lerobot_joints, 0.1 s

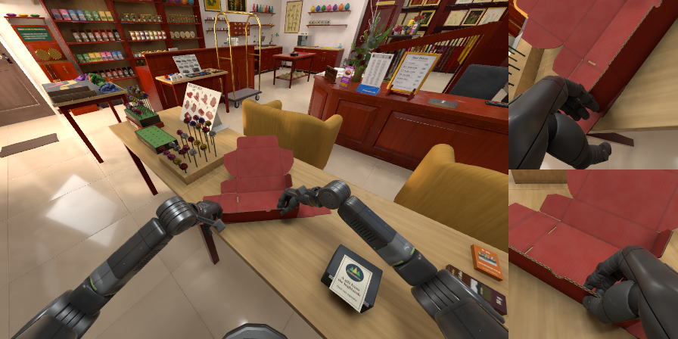R joints 39 35 -42 98 58 -61 31, 499 -91 858, -17 44 -88, 95 30 -3, 0, tips 14 39 124, 23 53 125, 4 51 123, -13 48 121, -28 51 110. L joints 26 35 -34 123 26 -85 31, 431 157 858, 1 1 -100, -96 26 -1, 44, tips 15 -16 124, 21 -76 126, 2 -73 124, -12 -78 121, -27 -80 109. Torso joints 298. Base. Head 2 38. Camera 94 3 1399, 77 2 -64, 3 -100 0
{"right_j1.pos": 39.2, "right_j2.pos": 34.8, "right_j3.pos": -41.6, "right_j4.pos": 98.3, "right_j5.pos": 58.2, "right_j6.pos": -61.0, "right_j7.pos": 31.3, "right_grip.pos": 0, "right_thumb_x.pos": 13.9, "right_thumb_y.pos": 39.4, "right_thumb_z.pos": 123.9, "right_index_x.pos": 22.8, "right_index_y.pos": 52.6, "right_index_z.pos": 124.7, "right_middle_x.pos": 3.6, "right_middle_y.pos": 50.6, "right_middle_z.pos": 123.3, "right_ring_x.pos": -12.9, "right_ring_y.pos": 48.4, "right_ring_z.pos": 120.8, "right_little_x.pos": -27.7, "right_little_y.pos": 50.8, "right_little_z.pos": 109.6, "left_j1.pos": 25.7, "left_j2.pos": 35.1, "left_j3.pos": -33.9, "left_j4.pos": 122.7, "left_j5.pos": 26.2, "left_j6.pos": -84.7, "left_j7.pos": 31.1, "left_grip.pos": 46, "left_thumb_x.pos": 15.3, "left_thumb_y.pos": -15.8, "left_thumb_z.pos": 124.3, "left_index_x.pos": 21.1, "left_index_y.pos": -76.5, "left_index_z.pos": 125.5, "left_middle_x.pos": 1.6, "left_middle_y.pos": -73.5, "left_middle_z.pos": 124.4, "left_ring_x.pos": -12.3, "left_ring_y.pos": -77.8, "left_ring_z.pos": 121.5, "left_little_x.pos": -27.3, "left_little_y.pos": -80.0, "left_little_z.pos": 109.0, "t1.pos": 298.0, "forward.pos": 0.0, "left.pos": 0.0, "turn_left.pos": 0.0, "pan.pos": 1.7, "tilt.pos": 37.7}

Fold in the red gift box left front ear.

{"right_j1.pos": 38.9, "right_j2.pos": 34.5, "right_j3.pos": -41.9, "right_j4.pos": 98.3, "right_j5.pos": 58.0, "right_j6.pos": -60.8, "right_j7.pos": 31.5, "right_grip.pos": 0, "right_thumb_x.pos": 14.3, "right_thumb_y.pos": 68.5, "right_thumb_z.pos": 109.9, "right_index_x.pos": 20.7, "right_index_y.pos": 41.2, "right_index_z.pos": 119.8, "right_middle_x.pos": 4.7, "right_middle_y.pos": 41.9, "right_middle_z.pos": 118.6, "right_ring_x.pos": -11.9, "right_ring_y.pos": 44.3, "right_ring_z.pos": 118.8, "right_little_x.pos": -27.7, "right_little_y.pos": 50.8, "right_little_z.pos": 109.6, "left_j1.pos": 29.7, "left_j2.pos": 28.4, "left_j3.pos": -36.1, "left_j4.pos": 116.0, "left_j5.pos": 20.3, "left_j6.pos": -87.7, "left_j7.pos": 35.7, "left_grip.pos": 49, "left_thumb_x.pos": 14.9, "left_thumb_y.pos": -15.4, "left_thumb_z.pos": 124.8, "left_index_x.pos": 21.9, "left_index_y.pos": -77.3, "left_index_z.pos": 125.2, "left_middle_x.pos": 4.1, "left_middle_y.pos": -77.9, "left_middle_z.pos": 125.5, "left_ring_x.pos": -12.2, "left_ring_y.pos": -78.0, "left_ring_z.pos": 121.5, "left_little_x.pos": -27.3, "left_little_y.pos": -79.8, "left_little_z.pos": 109.5, "t1.pos": 297.5, "forward.pos": -0.2, "left.pos": -0.2, "turn_left.pos": 0.0, "pan.pos": 1.7, "tilt.pos": 37.7}
